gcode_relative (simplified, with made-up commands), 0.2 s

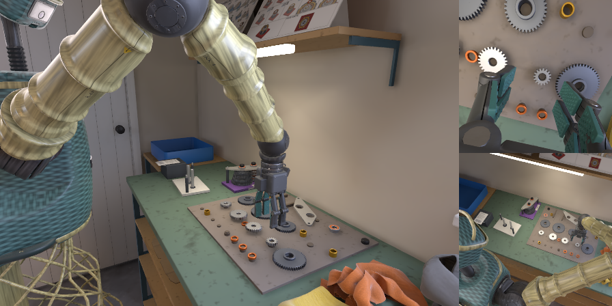R 668 -369 104, 0 1 -100, 6 -100 -1, 66. Base. Camera 236 -998 499, 42 87 -26, 90 -43 0

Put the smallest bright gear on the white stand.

G91 G1 X1.4 Y-4.5 Z-12.1 A-0.4 B-0.2 C0.5 S45.8
